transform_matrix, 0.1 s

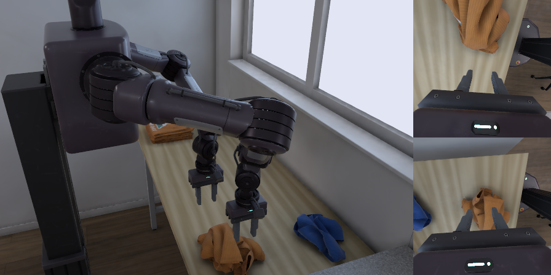R 400 -187 148, 0 0 -100, -100 2 0, 44. L 362 31 138, 0 0 -100, -100 3 0, 44. Base. Camera -3 -911 892, 32 83 -45, 93 -37 -1
right matrix: -0.022 -1.000 -0.001 0.400 -1.000 0.022 0.003 -0.187 -0.003 0.001 -1.000 0.148; gripper: 0.044
left matrix: -0.026 -1.000 0.004 0.362 -1.000 0.026 -0.002 0.031 0.002 -0.005 -1.000 0.138; gripper: 0.044
base: 0.000 0.000 0.000

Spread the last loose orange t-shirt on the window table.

right matrix: -0.022 -1.000 -0.002 0.383 -1.000 0.022 0.001 -0.209 -0.001 0.002 -1.000 0.127
left matrix: -0.026 -1.000 0.005 0.338 -1.000 0.026 -0.003 0.007 0.003 -0.005 -1.000 0.121
